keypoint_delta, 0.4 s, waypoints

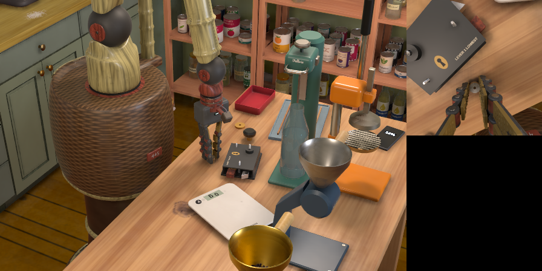R 17 1094 1633, 1 100 0, -83 0 -56, 18. Camera 1116, 0 53 85, 100 1 0

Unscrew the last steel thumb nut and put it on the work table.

R500502500512499508490499493
